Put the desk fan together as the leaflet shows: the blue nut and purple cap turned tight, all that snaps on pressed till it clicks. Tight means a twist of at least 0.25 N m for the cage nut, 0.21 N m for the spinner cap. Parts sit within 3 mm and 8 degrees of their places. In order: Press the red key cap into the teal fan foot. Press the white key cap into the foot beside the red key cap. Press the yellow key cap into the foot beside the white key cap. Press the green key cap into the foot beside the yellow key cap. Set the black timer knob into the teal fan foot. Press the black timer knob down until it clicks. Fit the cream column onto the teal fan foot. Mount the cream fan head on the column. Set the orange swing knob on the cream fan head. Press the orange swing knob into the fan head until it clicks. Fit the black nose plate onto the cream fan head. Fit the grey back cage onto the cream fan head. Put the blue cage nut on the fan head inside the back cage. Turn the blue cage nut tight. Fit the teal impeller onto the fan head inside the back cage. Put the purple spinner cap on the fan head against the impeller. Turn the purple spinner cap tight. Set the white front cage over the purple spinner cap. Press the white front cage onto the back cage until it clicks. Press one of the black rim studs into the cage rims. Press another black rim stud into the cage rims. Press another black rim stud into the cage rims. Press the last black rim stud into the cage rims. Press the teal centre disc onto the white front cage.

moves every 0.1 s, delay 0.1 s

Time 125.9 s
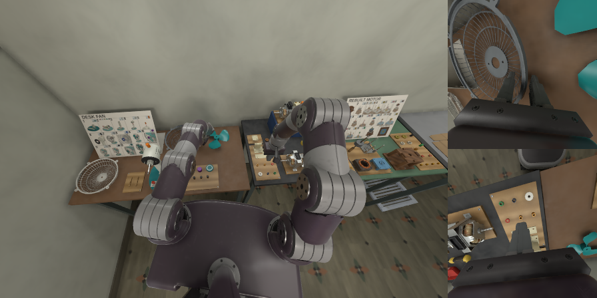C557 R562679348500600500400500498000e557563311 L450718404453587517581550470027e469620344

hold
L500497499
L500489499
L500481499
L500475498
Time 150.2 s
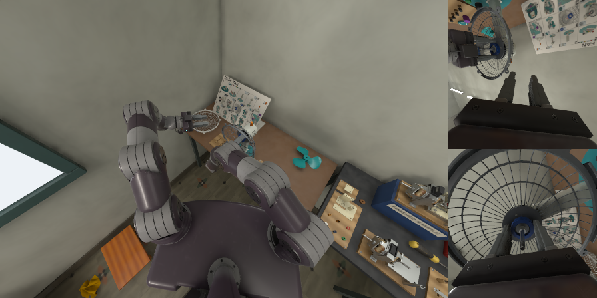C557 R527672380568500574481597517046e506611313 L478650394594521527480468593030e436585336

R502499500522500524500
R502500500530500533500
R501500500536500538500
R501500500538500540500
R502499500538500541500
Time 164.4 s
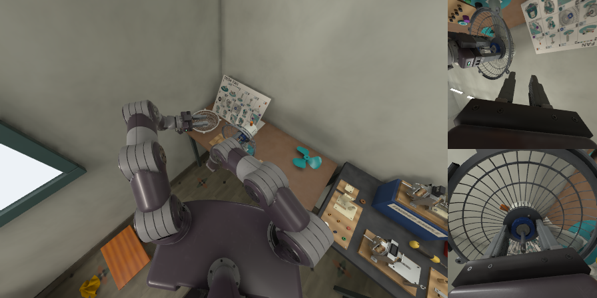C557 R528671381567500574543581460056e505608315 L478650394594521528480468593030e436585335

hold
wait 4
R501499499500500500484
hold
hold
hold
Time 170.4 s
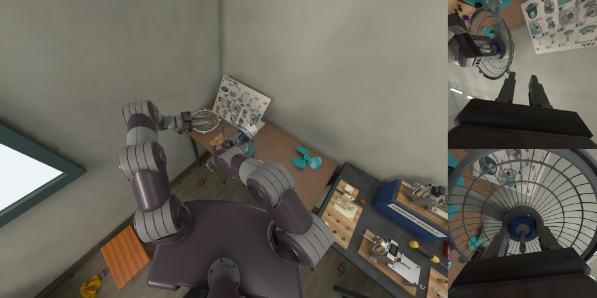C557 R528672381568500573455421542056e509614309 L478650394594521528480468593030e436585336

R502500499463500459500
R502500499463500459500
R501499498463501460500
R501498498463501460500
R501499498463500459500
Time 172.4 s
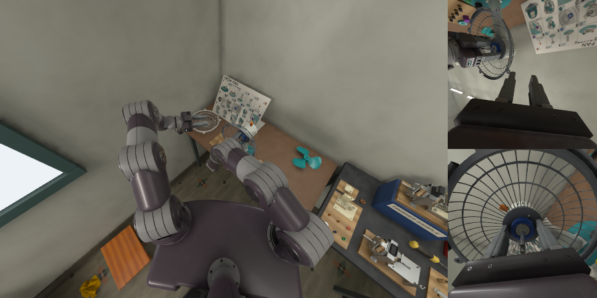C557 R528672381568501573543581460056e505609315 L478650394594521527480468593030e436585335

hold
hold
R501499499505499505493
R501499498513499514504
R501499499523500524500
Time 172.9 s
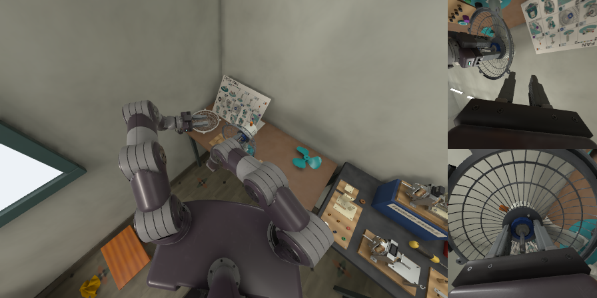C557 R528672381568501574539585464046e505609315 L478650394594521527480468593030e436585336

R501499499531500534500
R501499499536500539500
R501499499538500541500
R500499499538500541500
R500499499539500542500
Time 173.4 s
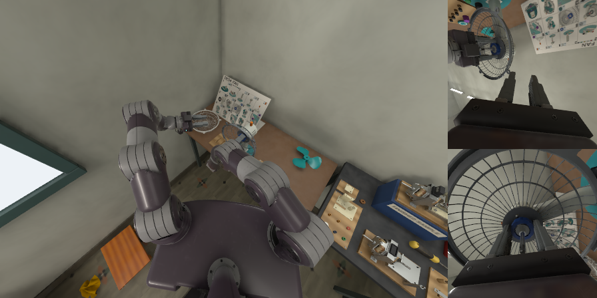C557 R528672381568501574477595520046e506610314 L478650394594521527480468593030e436585335

R501499499539500542500
R501498499539500541500
R500498499538500541500
R500498499538500541500
R500498498539500541500e505505495
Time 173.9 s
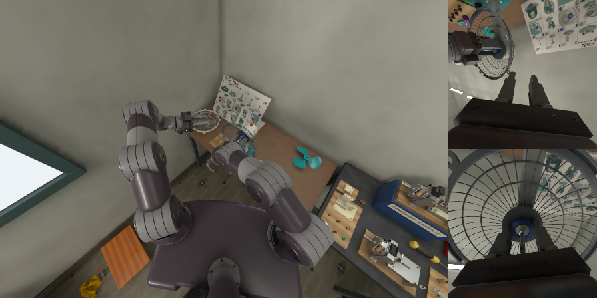C557 R528672381568501573429524566046e507611312 L478650394594521527480468593030e436585335

R501498498539500541500
R501498498539500541500
R501498499538500542500
R501498499538500541500
R501498498538500541500
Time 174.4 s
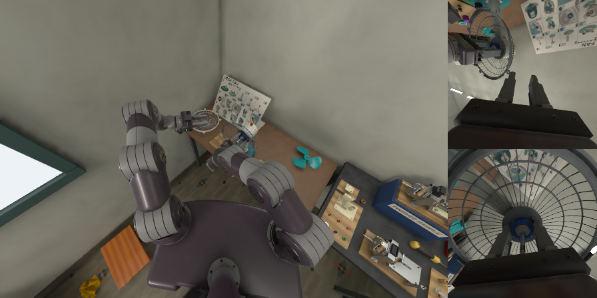C557 R528672381568501574448430549046e509612310 L478649394594521527480468593030e436584335

R501498498539501541500
R501498498538501542500
R501498498538500542500
R501498498538500541500
R501498498538500541500
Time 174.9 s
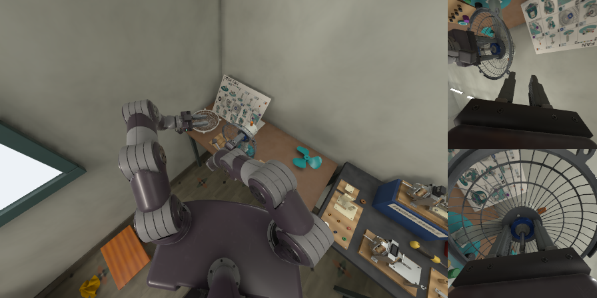C557 R528671382568500573516402486046e511614307 L478649394594521527480468593030e436584335

R501498498538500542500
R501498498536500539500e506507492 Le500501502
R501498498529500532500
R501499499519500521500
R501499499510500510500
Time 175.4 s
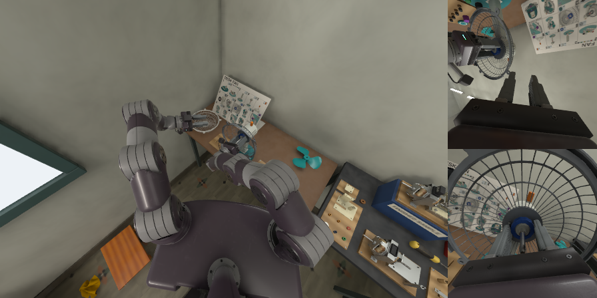C557 R528671381568501574565453441047e513617304 L478650394594521527480468593030e436584335

hold
hold
R501499499501501501511
hold
hold
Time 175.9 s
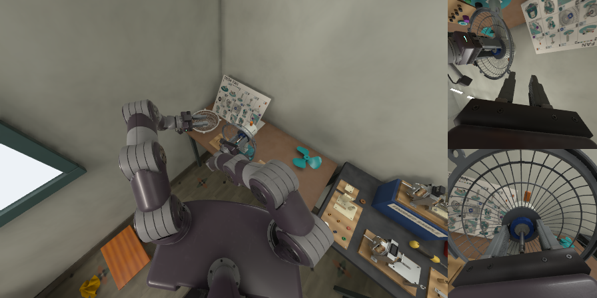C557 R528671382568500573567458438058e514618304 L478650394594521527480468593030e436584336

hold
R500499497 L501498497
R492499489500499501500 L500498485
R483498479499498501500 L498499471
R475495469495491500500 L496499460
R472492464490483500500 L496498457
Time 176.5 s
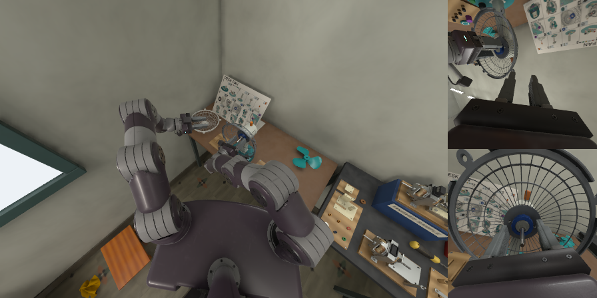C557 R524671377567501574568459439058e511616301 L477650388594521528480468592030e435581333

R477490463486479499500 L497498465
R485490464484478498500 L499499477
R497488467483478497500 L501500489
R508486470482479495500
R523484473481480493500
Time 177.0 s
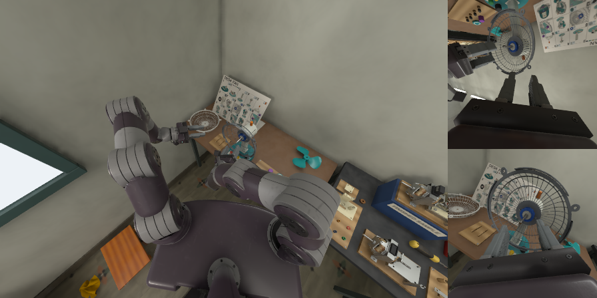C557 R514667360537520591582447478058e515594286 L476649375594521528480468592030e433576329

R537483475481482492500
R551483480483487492500
R559484484485491492500
R563487489486494493500
R564492493486496494500
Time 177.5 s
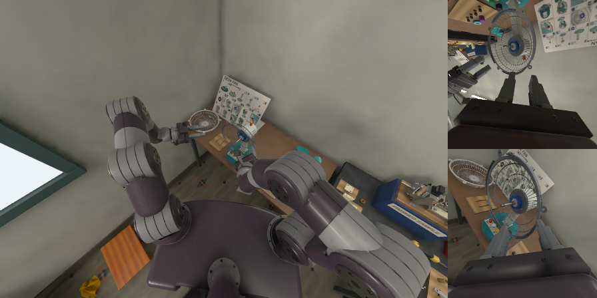C557 R533658349515546588575437520058e536567278 L475649375594521527480468593030e432576330

R565499497485496495500
R563507497483495495500
R555514498480494493500
R546519499476493490500
R540523502475492490500
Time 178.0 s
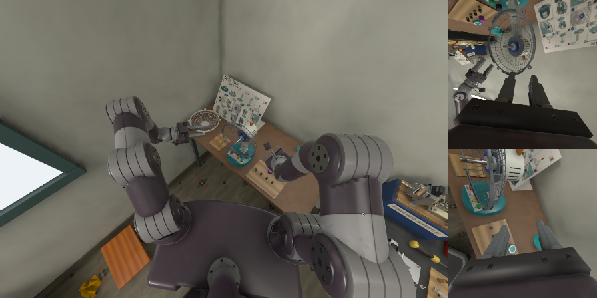C557 R564660346512568572566440546058e554556280 L475649375594521527480468593030e432576329

R539524503474491491500
R541524505474491493500
R543522507475490496500
R541519507478491499500
R538515505483493501500
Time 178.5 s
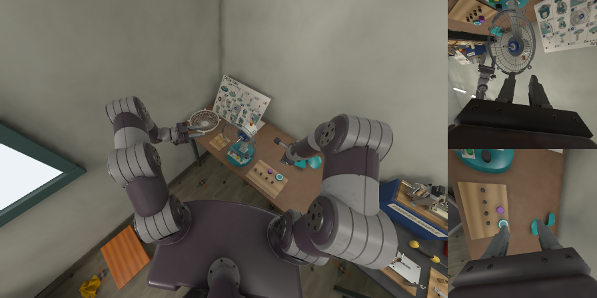C557 R584672349513592537548461579058e564560294 L475649375594521528480468593030e432576329

R528509503488496501500 L500499498
R518505501492497500500
R508501500
R503500500
R500499500500500500500
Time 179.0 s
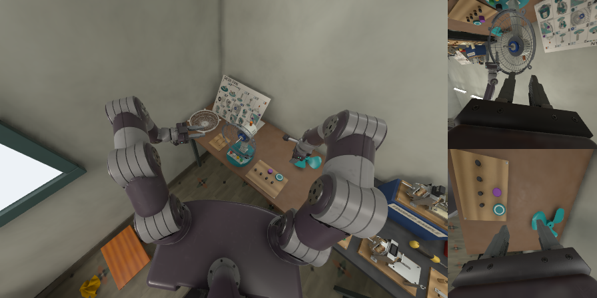C557 R596677350509598518542479588058e573566301 L475649374594521528480468593030e432576329

hold
hold
hold
hold
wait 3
B504500500
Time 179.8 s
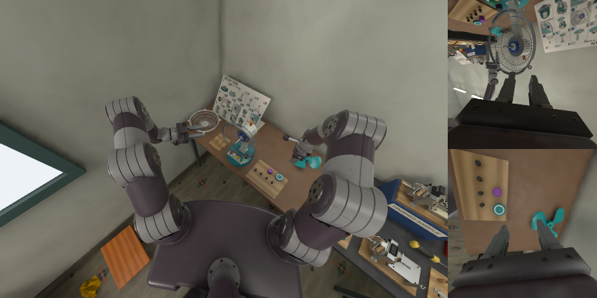C557 R596677351509598518542479588058e573566302 L475649374594521527480468593030e432576329

B515500500
R500500501 B530501500
B540501500
B541501500
R500501502 B533501500
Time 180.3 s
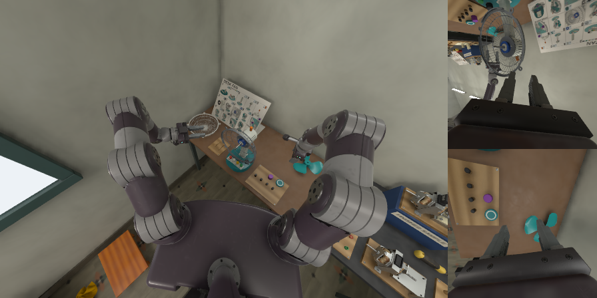C557 R596677352509598519542479588058e573566301 L475649375594521528480468593030e432576327

B519501500
hold
hold
hold
hold
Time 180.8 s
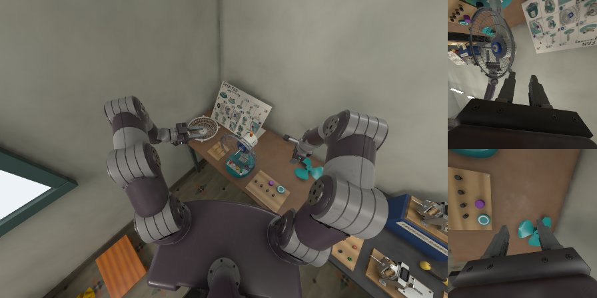C557 R596677351509598519542479588058e573565302 L475649374594521528480467592030e432576329

hold
hold
hold
hold
R506503498499496499492
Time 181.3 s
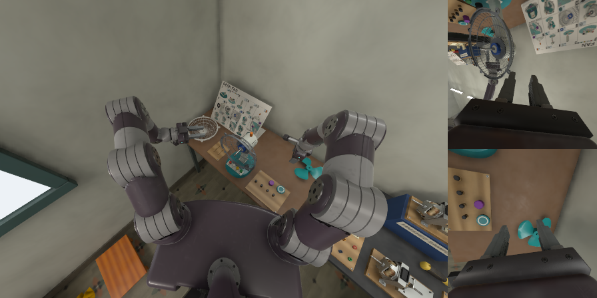C557 R596677351509598518542480588058e573566301 L475649374594521527480468593030e432576328

R514509500497490499500
R523514501495484499500 L501500501
R529517500494480498500
R532520499495477498500
R532520500495475498500
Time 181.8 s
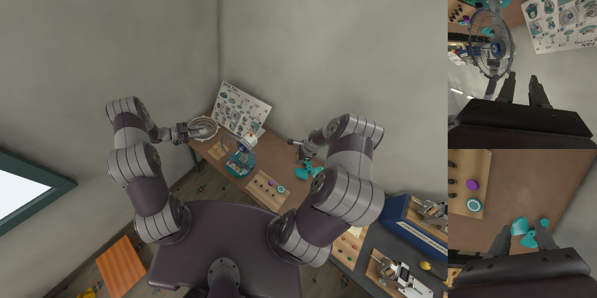C557 R606684351507599513518486597050e579572305 L475649375594521527480468593030e432576329

R532520500495475498500
R532520500496475499500
R532520501496475499500
R532520501496475499500
R531522501496475499500
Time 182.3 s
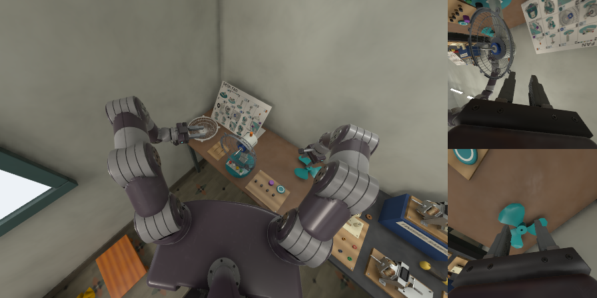C557 R622695352503600507473494596050e591586309 L475649374594521528480468593030e432576329

R529523501496475499500
R524523501497475500500
R520523500497477500500
R514522500498481500500
R508519499499485500500
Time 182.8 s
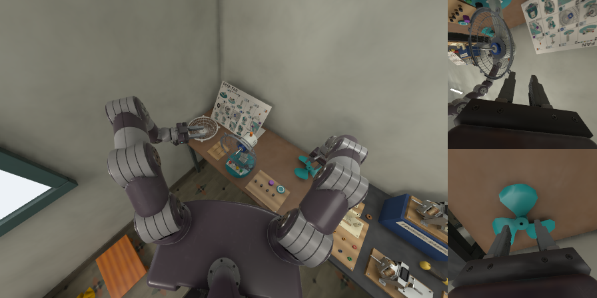C557 R635707352500600501435499576050e599605311 L475649374594521528480468593030e431576329

R504516499500491500500
R501513499
R500507500
R499501500500500499500
hold
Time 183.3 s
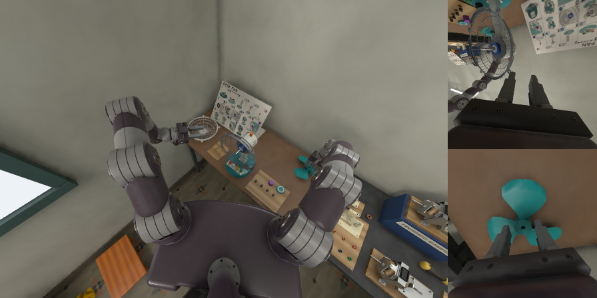C557 R637714352499600500427499569050e601614311 L475649374594521527480468593030e431576329

hold
hold
R500506499500499500500
R499512499
R499514499
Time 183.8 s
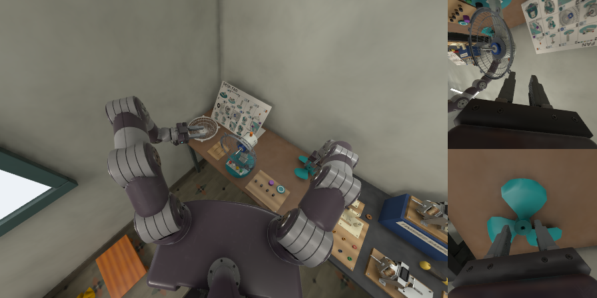C557 R637716353500600500427500568050e601615311 L475649374594521527480468593030e432576329

R499510499500500499500
R499506499
hold
R500499499
hold
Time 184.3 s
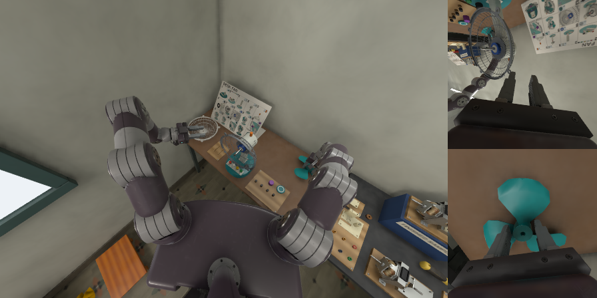C557 R637720353501600500426501568050e600620311 L475649374594521527480468593030e432576329

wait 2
R499499499500500500460
R499499499500500500460
R499498499500500500461
hold
R500493499
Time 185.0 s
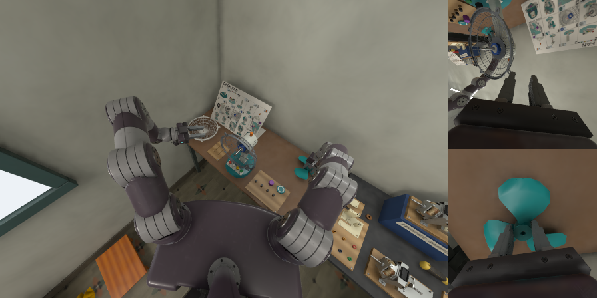C557 R637720353500600500426501568039e600620311 L475649374594521527480468593030e432576329

R500483499
R497472498
R491465496
R479465492499501501500
R466472487
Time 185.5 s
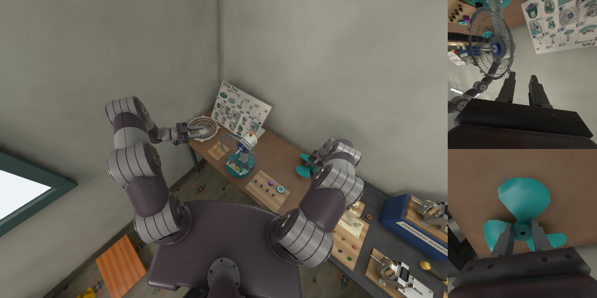C557 R636710352501600500426501568039e600609311 L475649374594521527480468593030e431576329

R460481485500500500500
R463486486
R471489489
R480493493
R489496496
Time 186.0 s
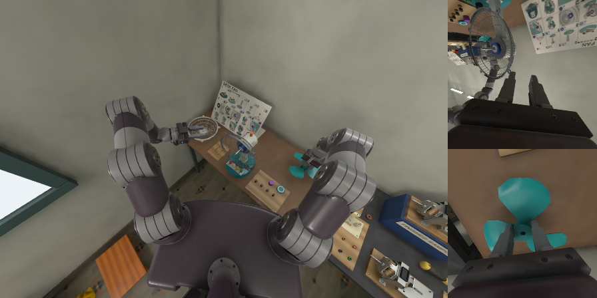C557 R619700346501600500427501568039e592590310 L475649374594521527480468593030e432576329

R495498497500499501500
hold
R500499499
hold
B499503496
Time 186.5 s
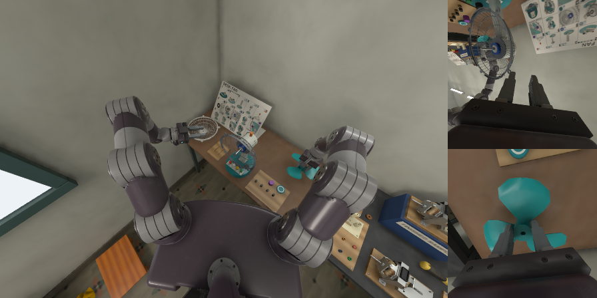C557 R616700345500600500426500568039e590589310 L475649374594521527480468593030e432576329

B496512486
B491525471
B487539455
B484549443
B482557435
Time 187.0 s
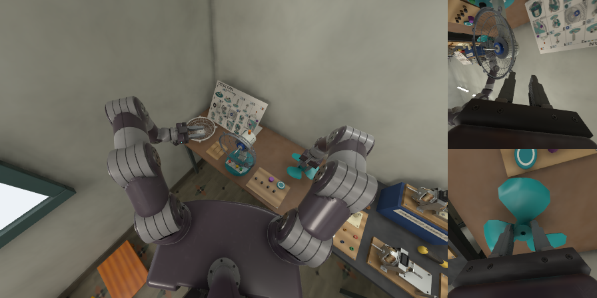C557 R615700345500600500426500568039e588588309 L474649374594521527480468593030e429576328

B481560431
B481560431
B482556435
B484550442
B487540453
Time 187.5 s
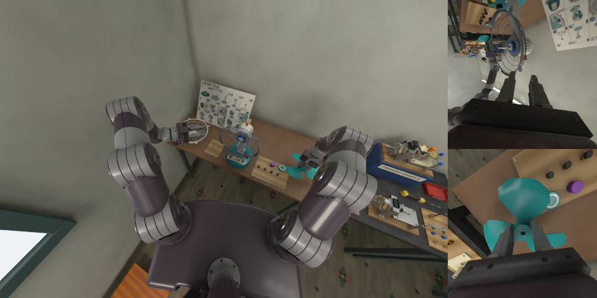C557 R616700346500600500426500568039e591589310 L476649375594521527480468593030e432576329

B491528467
B495514484
hold
hold
hold
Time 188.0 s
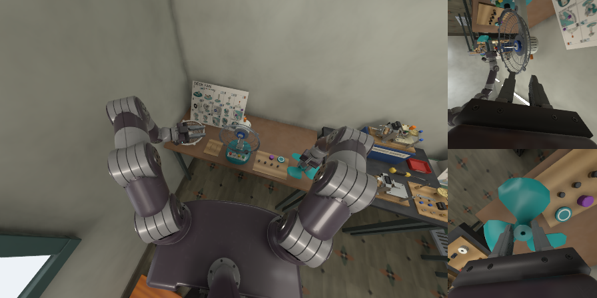C557 R617700345500600500426500568039e592589310 L476649375594521527480468593030e433576329

hold
hold
hold
hold
hold
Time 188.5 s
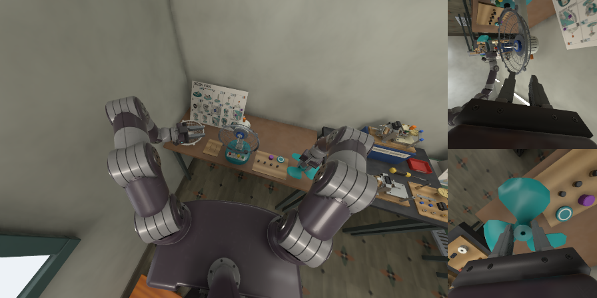C557 R616700345500600500426500568039e591589310 L475649374594521527480468593030e432576329

hold
hold
R491492494504501497500
R480485488509501495500
R468477484514500492500
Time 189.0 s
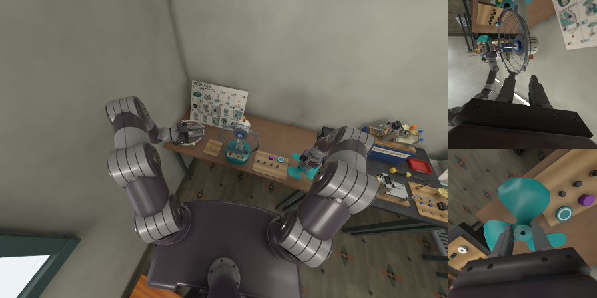C557 R615699344502600502427500568039e589587309 L475649374594521527480468593030e431576328

R462472482516499490500
R465475486515498492500e467473471 Le500501502
R472481492513497494500
R477485495511497495500
R477484497511496495500
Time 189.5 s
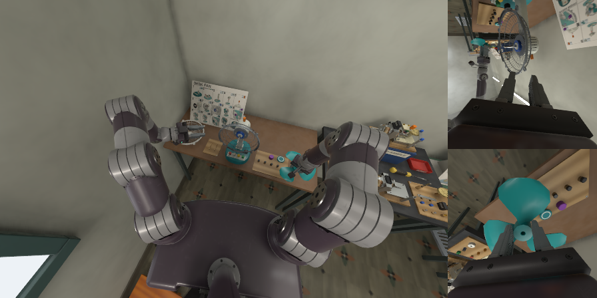C557 R599687338516595527425494566039e575570296 L475649375594521527480468593030e432575329

R468481499515493494500
R459477501520491493500
R455476503523489493500
R455477506524487494500
R456479510524486496500
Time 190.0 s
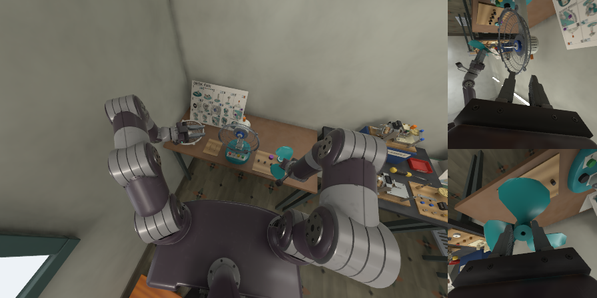C557 R582677338522580556416486553039e562565287 L475649375594521527480468593030e432575329

R456481512523487497500
R453483513523487496500e479516512
R449484513522488494500e472519524
R445487514518490491500e458521528
R442491516515493489500e447522518 Le500500502
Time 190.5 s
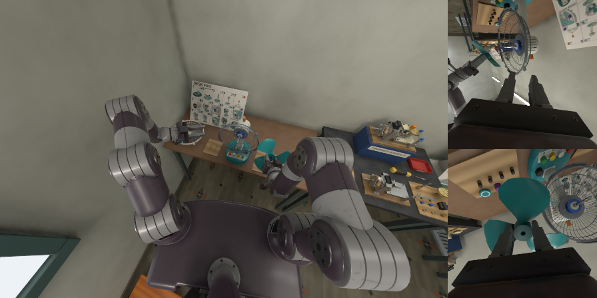C557 R558668345512549586406479525039e551571290 L475649375594521527480468593030e432576330

R442497517515497490500e439529512 Le499500502
R443502517517501491500
R448508517518506492500
R453512516517510493500
R463515514514511495500
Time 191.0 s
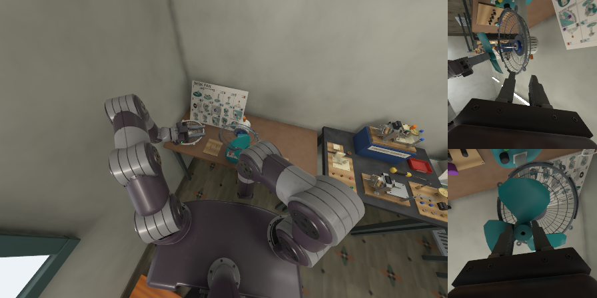C557 R529667355517519597402491519039e521588295 L475649375594521528480468593030e432575330

R474514513511510497500
R487510512507507498500
R497505512503504499500
R502501508
R502500503
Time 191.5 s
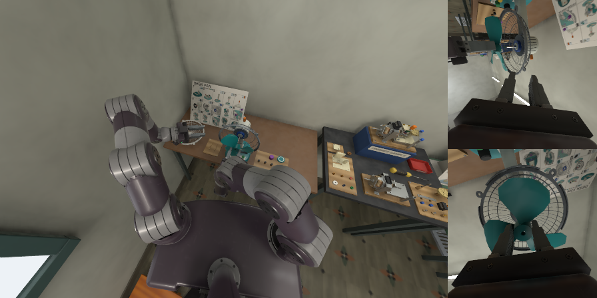C557 R517673362533500594406493533039e509606295 L476649375594521528480468593030e432575330

hold
hold
hold
hold
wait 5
R503500503501499500500
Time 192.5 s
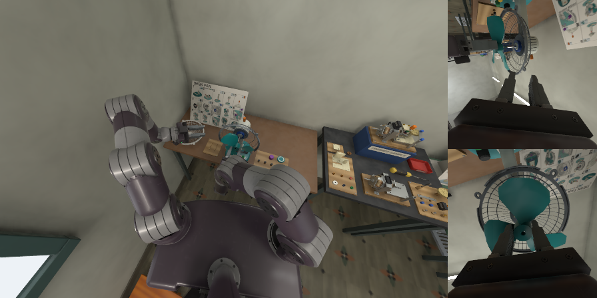C557 R517673363533500594406493533039e509606296 L476649375594521527480468593030e432575330

R504500508
R504500509501499500500
R504499507
hold
hold
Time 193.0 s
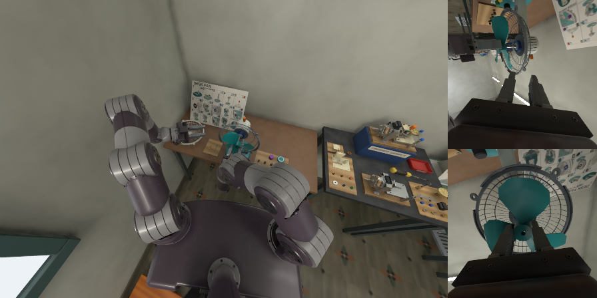C557 R519673367532499595405492532039e511608298 L476649375594521527480468593030e432575330

hold
R503499506
R505499513
R507499516
R507500515
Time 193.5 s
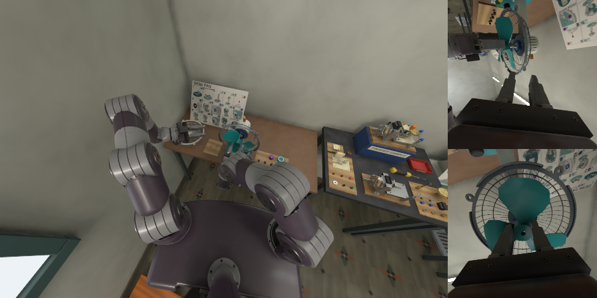C557 R520673370532499595406492532039e512608300 L476649375594521527480468593030e432575330

R506499513
R505499510
R503499505
hold
hold
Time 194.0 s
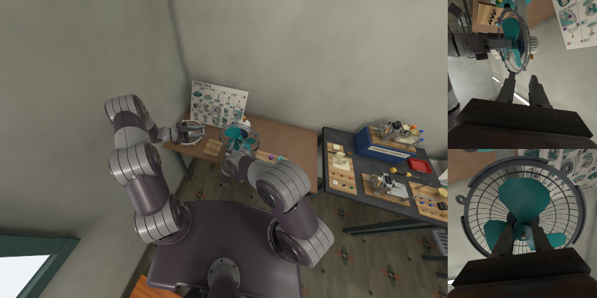C557 R522673376532499595405492532039e515609304 L476649375594521527480468593030e432575330

hold
R501500500500500500511
hold
hold
hold
R499499492
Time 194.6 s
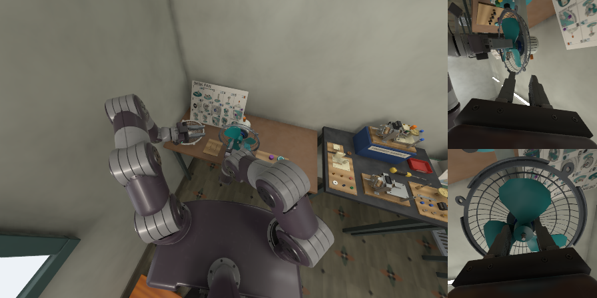C557 R522674376532499595405492532050e515609304 L476649375594521527480468593030e432575329

R495499481
R497501471497496498500
R503505464493490494500
R513510465488486491500
R524515471485485488500
